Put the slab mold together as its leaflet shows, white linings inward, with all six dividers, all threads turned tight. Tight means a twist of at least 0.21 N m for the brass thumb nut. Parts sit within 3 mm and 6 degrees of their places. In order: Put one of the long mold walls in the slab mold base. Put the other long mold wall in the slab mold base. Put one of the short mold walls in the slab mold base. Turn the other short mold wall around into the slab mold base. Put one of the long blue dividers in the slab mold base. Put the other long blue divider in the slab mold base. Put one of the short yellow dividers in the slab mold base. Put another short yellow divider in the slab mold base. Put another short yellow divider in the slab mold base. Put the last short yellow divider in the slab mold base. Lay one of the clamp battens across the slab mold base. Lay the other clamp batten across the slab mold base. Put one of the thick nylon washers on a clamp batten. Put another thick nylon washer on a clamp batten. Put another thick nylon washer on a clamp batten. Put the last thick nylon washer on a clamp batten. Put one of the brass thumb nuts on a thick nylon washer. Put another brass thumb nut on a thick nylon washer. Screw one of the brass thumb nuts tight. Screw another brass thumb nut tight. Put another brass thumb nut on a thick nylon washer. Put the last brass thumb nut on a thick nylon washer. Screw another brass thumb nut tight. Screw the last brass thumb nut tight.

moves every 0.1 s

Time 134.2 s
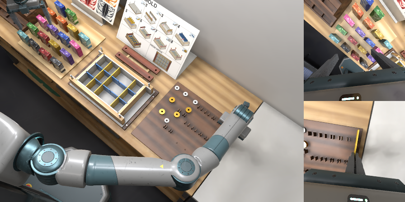C566 R585831354500600500577500436003e524747296 L359790481500600500598500521128e277734458

R487463505
R474456511
R457461519
R445471524
R437480528
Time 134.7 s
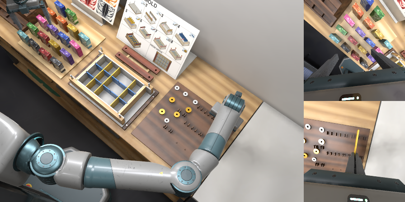C566 R572817360501600500577499436003e524742290 L359790481500600500598500521128e277734458

R434484530
R433486531e500496502
R432486530e501494507
R432486530
R432486530
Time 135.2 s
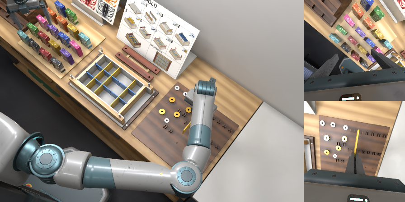C566 R548812371501600500577499436003e524740289 L359790481500600500598500521128e277734458

R432486531
R433486531
R433486531
R433486531
R433486530e500497539
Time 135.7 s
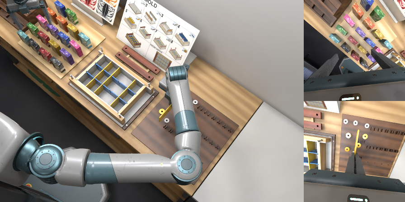C566 R519806385501600500577499436003e524739298 L359790481500600500598500521128e277734458

R433486530e499495542
R433486530e497495547
R433487530e495497550
R433486530e494495552
R433486530
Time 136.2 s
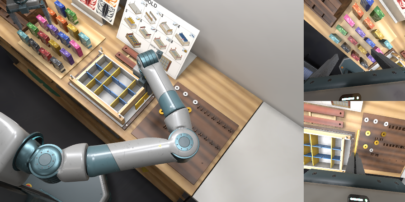C566 R493801398501600500577499436003e523737316 L359790481500600500598500521128e277734458

R434486530
R434486530
R434487530
R435490529
R439498527
